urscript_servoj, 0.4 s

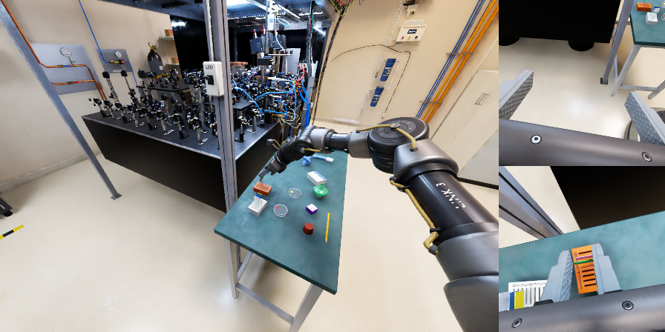R joints 102 24 -124 67 -25 22 -84, 748 -166 110, 37 50 -78, 80 -60 0, 24. L joints 89 121 -53 116 -64 42 -111, 305 552 347, 71 -44 -55, -62 -77 -18, 110. Torso joints 602. Base. Head -8 34. Camera 138 -13 576, 82 -12 -56, -15 -99 0
servoj([1.7736, 0.4242, -2.1635, 1.1643, -0.4443, 0.3886, -1.4656]) # right
rq_move(199) # right
servoj([1.5452, 2.1033, -0.9184, 2.0306, -1.1142, 0.7380, -1.9429]) # left
rq_move(0) # left
set_torso([0.602])
set_base([0.000, 0.000, 0.0000])
set_head([-0.1462, 0.5987])

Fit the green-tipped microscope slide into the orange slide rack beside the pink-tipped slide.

servoj([1.7599, 0.4259, -2.1640, 1.1648, -0.4360, 0.3795, -1.4705]) # right
rq_move(210) # right
set_base([0.000, 0.000, 0.0006])
